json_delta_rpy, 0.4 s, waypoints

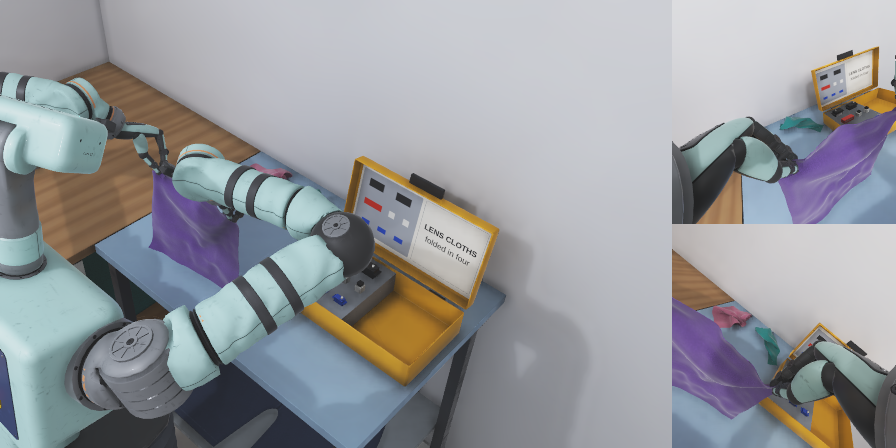R 441 12 1061, 1 18 -98, 100 0 1, 0, tips 11 37 104, 18 39 104, 3 39 106. L 440 216 1061, 0 -49 -87, -100 0 0, 0, tips 12 -33 104, 18 -43 106, 4 -40 106. Base. Camera -219 -754 1910, 60 47 -65, 65 -75 6

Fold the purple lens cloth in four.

{"right": {"rotation": {"roll": -0.1, "pitch": 0.0, "yaw": 0.0}, "thumb": {"thumb_x": 5.1, "thumb_y": 25.3, "thumb_z": -13.9}, "index": {"index_x": -2.4, "index_y": -17.3, "index_z": -9.7}, "middle": {"middle_x": 1.9, "middle_y": -10.6, "middle_z": -6.4}}, "left": {"thumb": {"thumb_x": 4.2, "thumb_y": -27.3, "thumb_z": -13.5}, "index": {"index_x": -2.2, "index_y": 19.8, "index_z": -9.9}, "middle": {"middle_x": 0.0, "middle_y": 10.6, "middle_z": -6.3}}, "base": {"forward": 0.0, "left": 0.1, "turn_left": 0.0}}
